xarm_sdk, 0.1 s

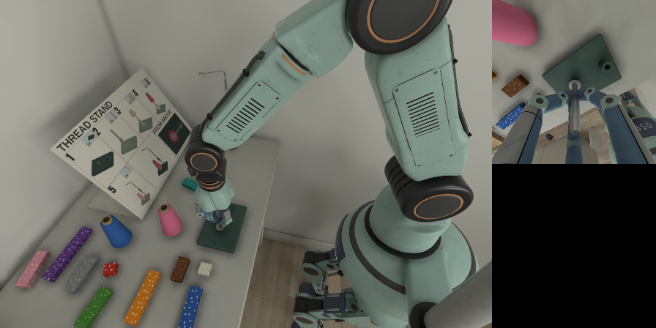R 397 117 86, 0 0 -100, -86 -52 0, 6, tips 0 -9 146, 10 6 146, -10 6 146. Base. Camera 209 419 668, 23 -64 -73, -94 -33 -1
arm.set_servo_cartesian([397.3, 116.5, 85.9, 179.9, 0.2, -59.0])
arm.set_gripper_position(34)
arm.move_thumb(0.0, -9.2, 146.5)
arm.move_index(10.2, 5.9, 146.2)
arm.move_middle(-10.1, 5.6, 146.1)
base.move(0.0, 0.0, 0.0)

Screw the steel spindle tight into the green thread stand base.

arm.set_servo_cartesian([395.7, 115.2, 82.9, 179.4, 0.1, -57.0])
arm.set_gripper_position(0)
arm.move_thumb(0.0, -10.2, 146.5)
arm.move_index(9.2, 5.9, 146.2)
arm.move_middle(-9.1, 5.7, 146.1)
base.move(-0.1, -0.1, 0.0)
